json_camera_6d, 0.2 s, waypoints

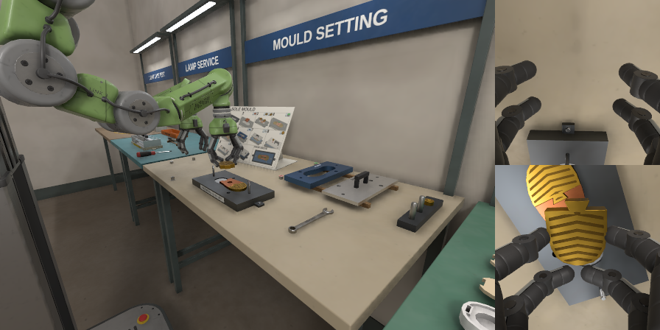R -77 -15 813, 4 96 28, -97 11 -24, 45, tips 18 -30 147, 18 31 147, -18 10 142, -18 -11 142. L -240 -70 1046, 4 96 29, 79 -20 58, 70, tips 18 43 147, 18 -43 147, -18 -43 147, -18 43 147. Base. Camera 325, -3 -96 -29
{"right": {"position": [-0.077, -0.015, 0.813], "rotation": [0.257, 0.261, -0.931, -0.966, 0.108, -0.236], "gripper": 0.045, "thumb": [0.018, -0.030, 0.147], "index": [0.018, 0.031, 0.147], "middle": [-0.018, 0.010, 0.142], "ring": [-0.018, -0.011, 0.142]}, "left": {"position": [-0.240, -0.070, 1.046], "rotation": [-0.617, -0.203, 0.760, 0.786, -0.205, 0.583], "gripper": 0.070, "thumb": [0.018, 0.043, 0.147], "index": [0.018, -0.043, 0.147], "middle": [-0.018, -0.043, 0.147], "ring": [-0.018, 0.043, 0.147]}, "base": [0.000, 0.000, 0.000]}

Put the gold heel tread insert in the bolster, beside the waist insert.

{"right": {"position": [-0.103, -0.016, 0.855], "rotation": [0.549, 0.224, -0.806, -0.835, 0.188, -0.517], "gripper": 0.030, "thumb": [0.018, -0.016, 0.143], "index": [0.018, 0.010, 0.141], "middle": [-0.018, 0.010, 0.142], "ring": [-0.018, -0.012, 0.142]}, "left": {"position": [-0.240, -0.070, 1.046], "rotation": [-0.617, -0.203, 0.760, 0.786, -0.205, 0.583], "gripper": 0.070, "thumb": [0.018, 0.043, 0.147], "index": [0.018, -0.044, 0.147], "middle": [-0.018, -0.043, 0.147], "ring": [-0.018, 0.042, 0.147]}, "base": [0.000, 0.000, 0.000]}
